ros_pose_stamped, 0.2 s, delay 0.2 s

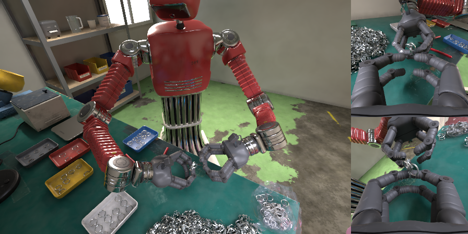R 619 -80 724, -18 90 -40, 93 1 -37, 0, tips 18 -6 130, 18 8 130, -18 6 131, -18 -5 131. L 634 -49 741, 3 -94 -35, -100 -6 7, 15, tips 18 16 131, 18 -16 131, -18 -16 131, -18 16 131. Camera 979 -168 1207, -81 10 -58, 17 98 -6
right_pose: {position: {x: 0.6189, y: -0.0805, z: 0.7235}, orientation: {x: -0.656, y: -0.522, z: -0.251, w: 0.485}}
right_gripper: {position: 0.0000}
right_thumb: {thumb_x: 0.0184, thumb_y: -0.0056, thumb_z: 0.1302}
right_index: {index_x: 0.0184, index_y: 0.0078, index_z: 0.1305}
right_middle: {middle_x: -0.0184, middle_y: 0.0056, middle_z: 0.1310}
right_ring: {ring_x: -0.0184, ring_y: -0.0055, ring_z: 0.1310}
left_pose: {position: {x: 0.6344, y: -0.0488, z: 0.7408}, orientation: {x: 0.613, y: -0.547, z: 0.394, w: 0.412}}
left_gripper: {position: 0.0155}
left_thumb: {thumb_x: 0.0184, thumb_y: 0.0158, thumb_z: 0.1307}
left_index: {index_x: 0.0184, index_y: -0.0157, index_z: 0.1306}
left_middle: {middle_x: -0.0184, middle_y: -0.0157, middle_z: 0.1306}
left_ring: {ring_x: -0.0184, ring_y: 0.0157, ring_z: 0.1306}

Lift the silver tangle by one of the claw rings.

right_pose: {position: {x: 0.6061, y: -0.0820, z: 0.7265}, orientation: {x: -0.659, y: -0.478, z: -0.255, w: 0.522}}
right_thumb: {thumb_x: 0.0184, thumb_y: 0.0061, thumb_z: 0.1220}
right_index: {index_x: 0.0184, index_y: -0.0113, index_z: 0.1163}
right_middle: {middle_x: -0.0184, middle_y: -0.0154, middle_z: 0.1150}
right_ring: {ring_x: -0.0184, ring_y: 0.0155, ring_z: 0.1159}
left_pose: {position: {x: 0.6215, y: -0.0591, z: 0.7401}, orientation: {x: 0.619, y: -0.518, z: 0.413, w: 0.421}}
left_gripper: {position: 0.0159}
left_thumb: {thumb_x: 0.0184, thumb_y: 0.0156, thumb_z: 0.1306}
left_index: {index_x: 0.0184, index_y: -0.0164, index_z: 0.1303}
left_middle: {middle_x: -0.0184, middle_y: -0.0164, middle_z: 0.1303}
left_ring: {ring_x: -0.0184, ring_y: 0.0164, ring_z: 0.1303}
